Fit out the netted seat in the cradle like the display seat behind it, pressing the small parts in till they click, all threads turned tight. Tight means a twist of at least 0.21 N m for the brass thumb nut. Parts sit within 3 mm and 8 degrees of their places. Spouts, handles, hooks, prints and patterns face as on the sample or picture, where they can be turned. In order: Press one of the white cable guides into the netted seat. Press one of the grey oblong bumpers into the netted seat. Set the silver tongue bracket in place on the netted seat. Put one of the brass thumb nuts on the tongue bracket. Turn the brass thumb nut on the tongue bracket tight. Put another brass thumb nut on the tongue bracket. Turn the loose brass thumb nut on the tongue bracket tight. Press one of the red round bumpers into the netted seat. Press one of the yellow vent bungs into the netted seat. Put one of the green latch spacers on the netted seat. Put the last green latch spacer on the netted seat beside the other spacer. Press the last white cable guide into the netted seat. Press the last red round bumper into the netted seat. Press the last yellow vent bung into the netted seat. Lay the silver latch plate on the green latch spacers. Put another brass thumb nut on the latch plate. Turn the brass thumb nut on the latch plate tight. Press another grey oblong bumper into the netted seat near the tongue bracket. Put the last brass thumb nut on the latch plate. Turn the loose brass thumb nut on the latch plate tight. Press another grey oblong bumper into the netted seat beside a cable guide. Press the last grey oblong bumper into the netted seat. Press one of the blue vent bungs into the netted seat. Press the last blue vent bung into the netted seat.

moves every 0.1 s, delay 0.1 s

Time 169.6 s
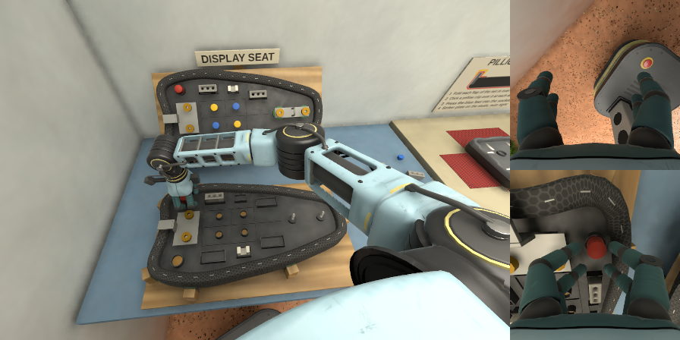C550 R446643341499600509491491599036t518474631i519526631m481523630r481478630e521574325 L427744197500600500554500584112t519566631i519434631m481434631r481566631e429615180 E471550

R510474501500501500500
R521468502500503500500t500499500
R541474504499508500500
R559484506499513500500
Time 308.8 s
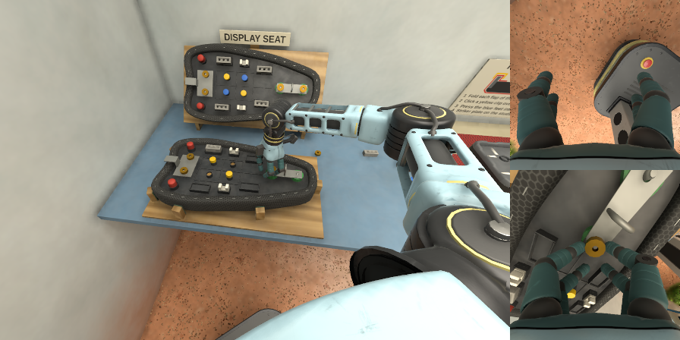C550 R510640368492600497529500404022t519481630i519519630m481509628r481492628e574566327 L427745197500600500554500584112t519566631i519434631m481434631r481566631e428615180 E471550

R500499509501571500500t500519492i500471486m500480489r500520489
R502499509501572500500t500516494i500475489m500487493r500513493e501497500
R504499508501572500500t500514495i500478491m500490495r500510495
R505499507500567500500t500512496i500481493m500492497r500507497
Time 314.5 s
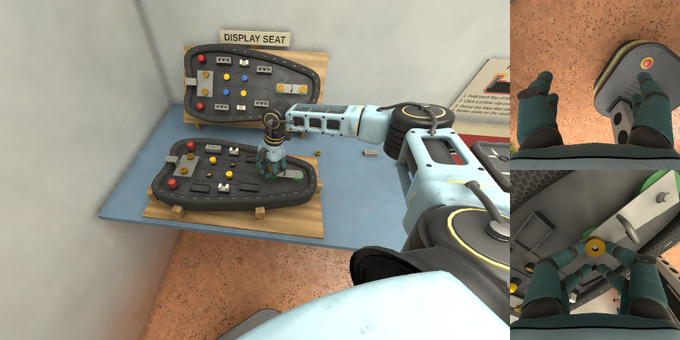C550 R510641366494600494570500429020t519483630i519518631m481504626r481494627e574566327 L427745197500600500554500584112t519566631i519434631m481434631r481566631e428615180 E471550

R500499500500505500500t500535478i500450458m500465468r500535469
R499499500501513500500t500534479m500466469
R498499502501527500500
R497499504501538500500r500534470
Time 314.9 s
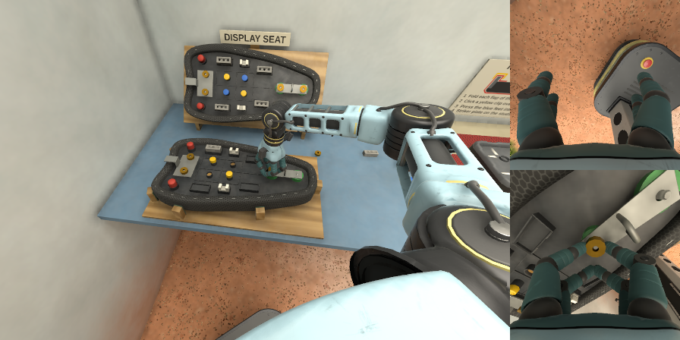C550 R510641366494600494564500423019t519484630i519518631m481504626r481494626e574566327 L427745197500600500554500584112t519566631i519434631m481434631r481566631e428615180 E471550

R498499504500538500500
R499499503500531500500
R499499502500525500500
R499499502501522500500
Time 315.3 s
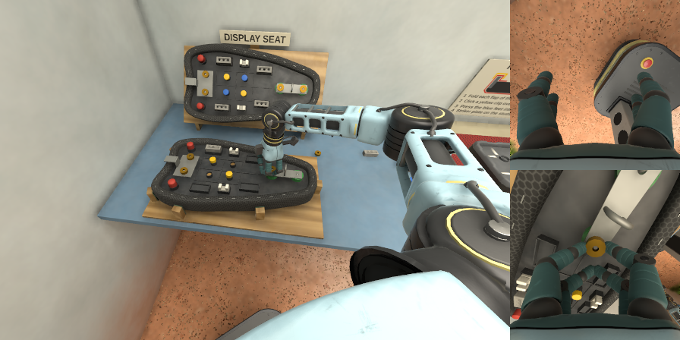C550 R509641368492600497530499404019t519484630i519518631m481504626r481494626e574567327 L427745197500600500554500584112t519566631i519434631m481434631r481566631e428615180 E471550

R500499502501521500500
R500499502501521500500
R500499502500521500500
R500499502500521500500
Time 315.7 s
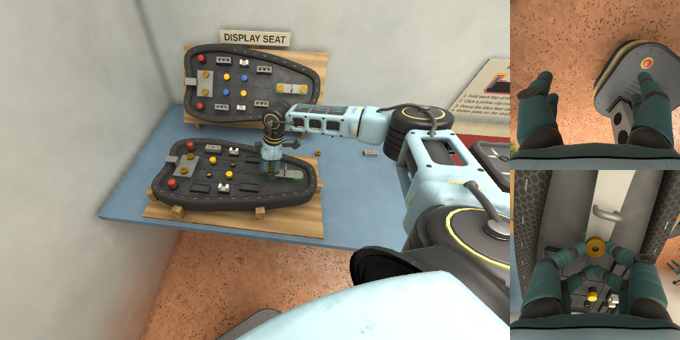C550 R509641369492600499506500400018t519484630i519518631m481504626r481494626e574567327 L427745197500600500554500584112t519566631i519434631m481434631r481566631e428615180 E471550

R500499502500521500500
R500498502501521500500
R501498502501521500500
R501499502501522500500
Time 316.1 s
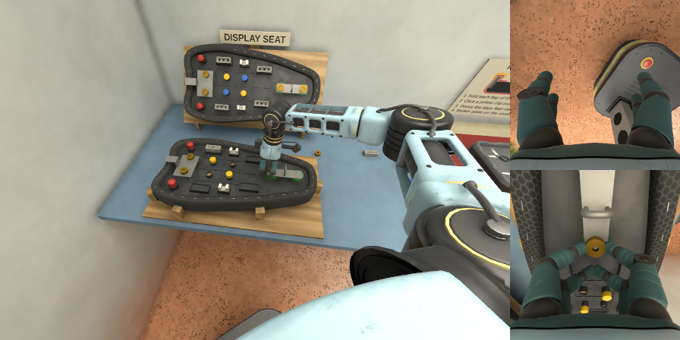C550 R509641370492600501483500402018t519484630i519518631m481504626r481494626e574567327 L427745197500600500554500584112t519566631i519434631m481434631r481566631e428615180 E471550

R501499502500522500500
R501499501500522500500
R501499501500521500500t500533480i500450459m500467470e501497500
R501499501501521500500
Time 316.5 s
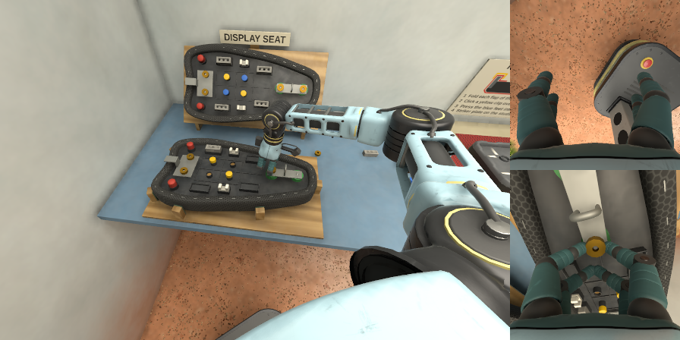C550 R510641371492600503462500407018t518484630i519518631m481504626r481494626e574567327 L427745197500600500554500584112t519566631i519434631m481434631r481566631e428615180 E471550

R501498501501521500500
R501499501501522500500
R501499502500522500500
R501499501500522500500
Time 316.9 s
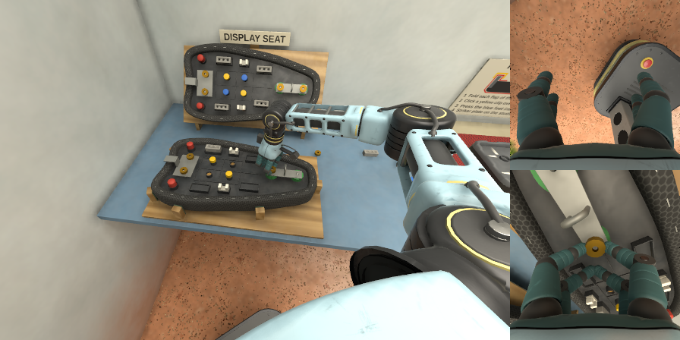C550 R510641372493600505439500420018t517483630i519518631m481504626r481494626e575566327 L427745197500600500554500584112t519566631i519434631m481434631r481566631e428615180 E471550

R502499501500522500500
R502499501500522499500
R502498501500522499500
R502498501501521500500
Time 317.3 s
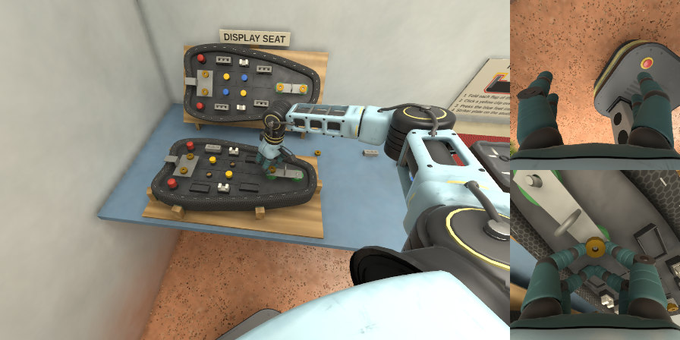C550 R511641373495600506422500437019t517483630i519518631m481504626r481494626e574567327 L427745197500600500554500584112t519566631i519434631m481434631r481566631e428615180 E471550

R501498501501516500500
hold
hold
hold
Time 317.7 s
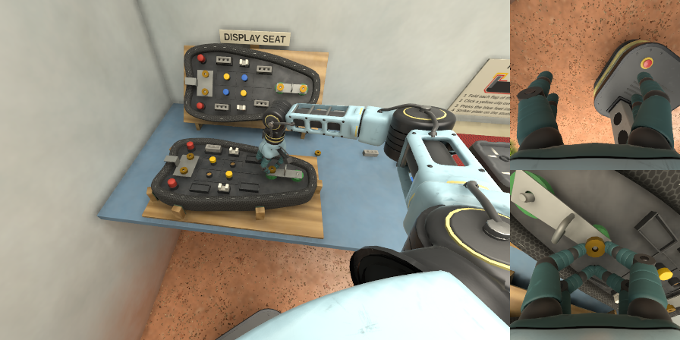C550 R512641373496600507414500449019t517483630i519518631m481504626r481494626e575567327 L427745197500600500554500584112t519566631i519434631m481434631r481566631e428615180 E471550

hold
Rt502526487i499459473m500473480r500528480
Rt501510497i500484494m500490495r500510495
Rt500499500i500501500m500501500r500499500
R500499499t500497500i500503500m500503500r500497500
Rt500496500i500505500m500504500r500496500
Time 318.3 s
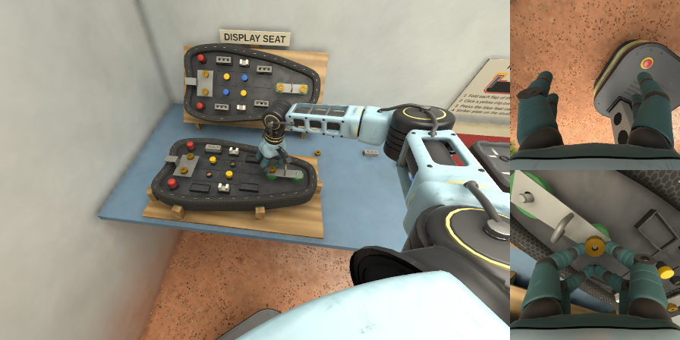C550 R511640373496600507413500450024t517480631i519520631m481506627r481492627e575567327 L427745197500600500554500584112t519566631i519434631m481434631r481566631e428615180 E471550

Rt501493500i500506500m500513502r500489502
Rt501493500i500504499m500515503r500487503
Rt501498500i500502499m500514503r500488503
R500498499i500500499m500509502r500492502
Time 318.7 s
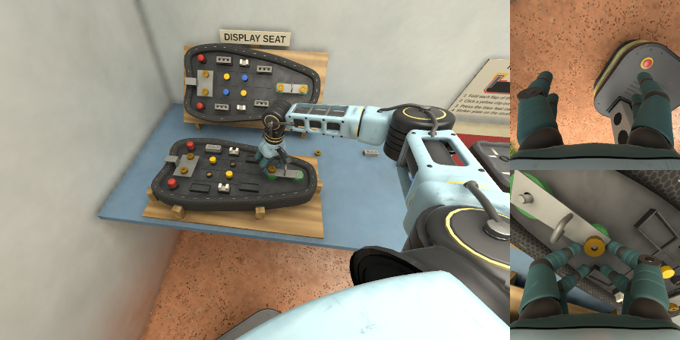C550 R512640373496600507413500451035t518474631i519525631m481519629r481480629e575567327 L427745197500600500554500584112t519566631i519434631m481434631r481566631e428615180 E471550

R500492499i500500501m500505502
R501483499t501499501i500501501m500505501r500495501
R504468498
R509457496500501500500i500501500
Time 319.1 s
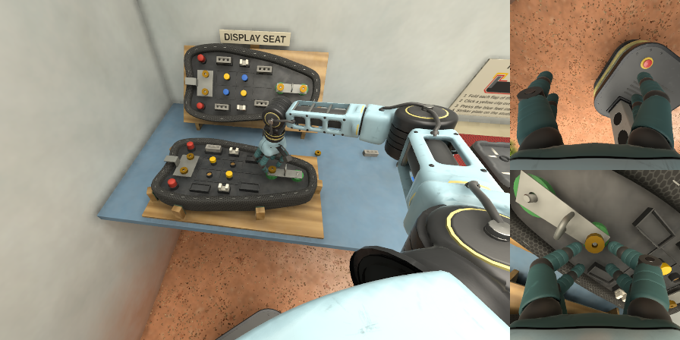C550 R512636373496600508413500451036t519474631i519526631m481525631r481475631e576565326 L427745197500600500554500584112t519566631i519434631m481434631r481566631e428615180 E471550

R521458491499502500500
R535469487499503500500
R552486482499504499500
R564499477498505499500
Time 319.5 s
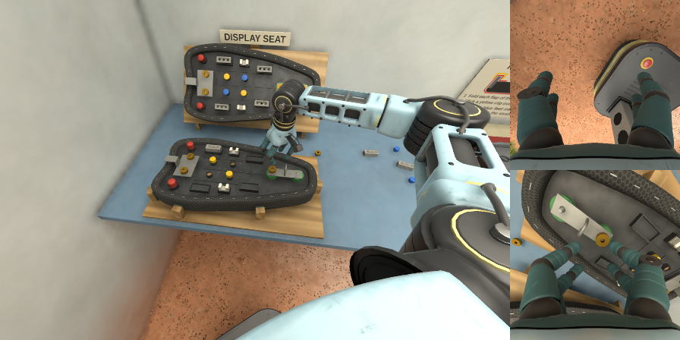C550 R521625370496600507412500453037t519474631i519526631m481527631r481474631e586561322 L427745197500600500554500584112t519566631i519434631m481434631r481566631e428615180 E471550

R573508474498506499500
R576511473498506499500
R577513472498506499500
R577513472498506499500
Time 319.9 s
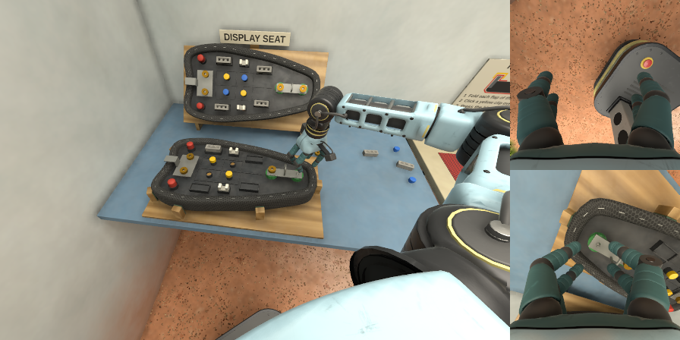C550 R545628362497600506409500459037t519474631i519526631m481527631r481474631e601558308 L427745197500600500554500584112t519566631i519434631m481434631r481566631e428615180 E471550

R577513472498507499500
R577512472498507499500e529485448
R577512472499506499500e523488449
R577512472499506499500e518489451
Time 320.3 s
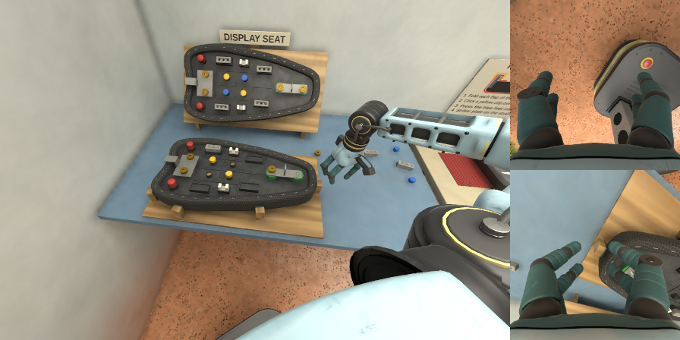C550 R570632353498600505406500466037t519474631i519526631m481527631r481474631e611552291 L427745197500600500554500584112t519566631i519434631m481434631r481566631e428615180 E471550

R576513473499506499500
R576513473498506499500
R576512473498506499500
R577512473498507499500
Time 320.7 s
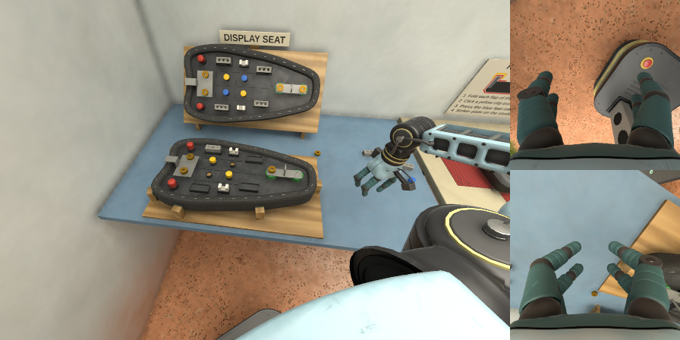C550 R595637345498600503404499472037t519474631i519526631m481527631r481474631e615549277 L427745197500600500554500584112t519566631i519434631m481434631r481566631e428615181 E471550

R577512473499507499500
R577512473499507499500e502499478
R577512473499506498500e502504484
R576512473499506498500e501506487
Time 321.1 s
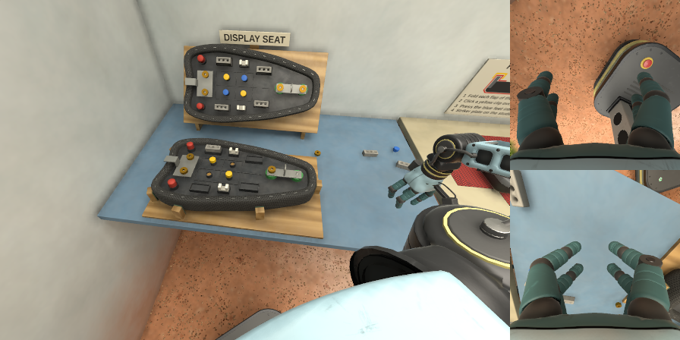C550 R620641336499600502402499480037t519474631i519526631m481527631r481474631e616548269 L427745197500600500554500584112t519566631i519434631m481434631r481566631e428615181 E471550

R576512473499506499500e501508494
R575512473499506499500e501512500
R568511476499506499500e501515504
R558512479499505498500
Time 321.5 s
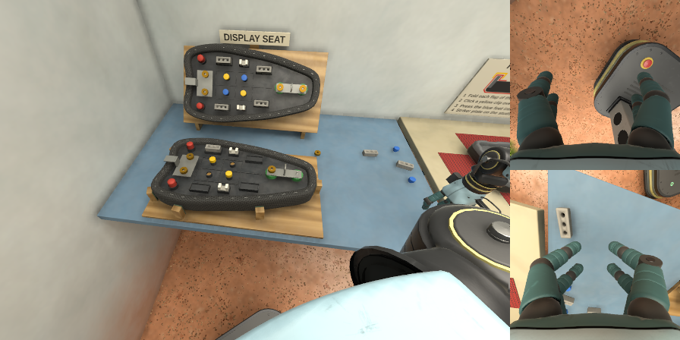C550 R645645328499600501401499486037t519474631i519526631m481527631r481474631e616551268 L426744197500600500554500584112t519566631i519434631m481434631r481566631e428615180 E471550

R540518486
R523524492
R510523497
R504517500
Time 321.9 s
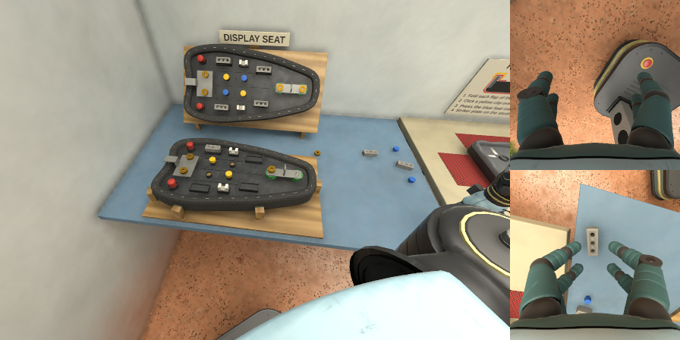C550 R655652324499600500401499489037t519474632i519526631m481527631r481474631e616556271 L426745197500600500554500584112t519566631i519434631m481434631r481566631e428615181 E471550

R501509501
hold
hold
hold
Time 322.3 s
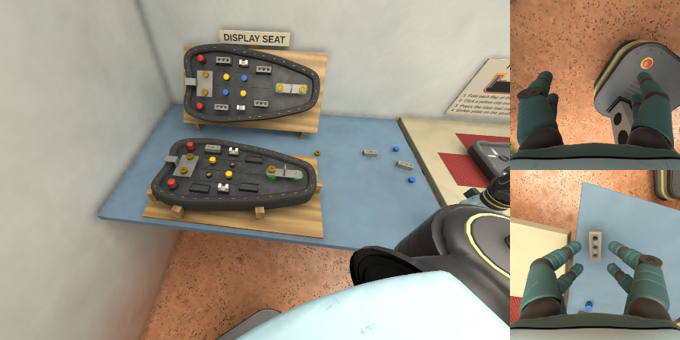C550 R656655324500600500401500489037t519474631i519526631m481527631r481474631e615558274 L426745197500600500554500584112t519566631i519434631m481434631r481566631e428615181 E471550

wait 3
R498500500
hold
R498500500
hold
hold
R499503500
